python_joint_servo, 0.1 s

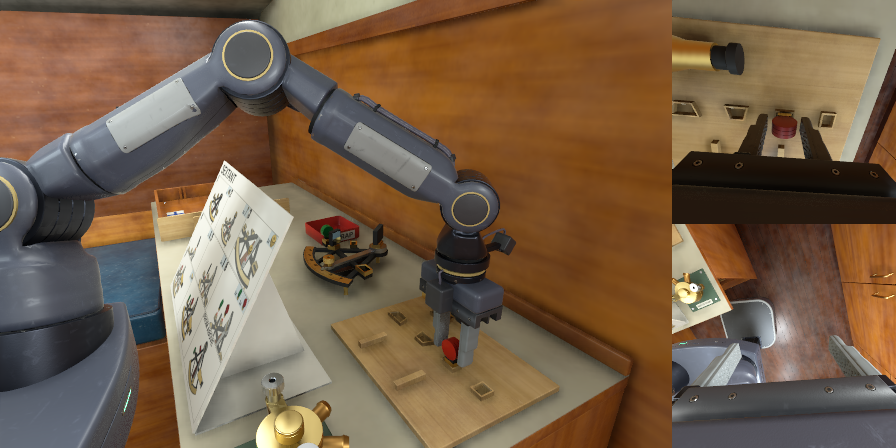R joints 12 -12 5 94 -19 95 -10, 300 -354 395, 0 0 -100, 0 -100 0, 110. L joints -10 65 1 62 -24 59 39, 608 89 44, 0 0 -100, 26 -97 0, 40. Torso joints 583. Base. Camera 365 -324 406, 17 92 -34, 98 -19 -3
right.servo_j([0.211, -0.210, 0.084, 1.634, -0.331, 1.665, -0.168])
right.gripper.move(0.110)
left.servo_j([-0.181, 1.133, 0.011, 1.081, -0.417, 1.037, 0.681])
left.gripper.move(0.040)
torso.move(0.583)
base.move(0.000, 0.000, 0.000)

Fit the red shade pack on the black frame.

left.servo_j([-0.181, 1.134, 0.010, 1.080, -0.417, 1.037, 0.680])
left.gripper.move(0.000)
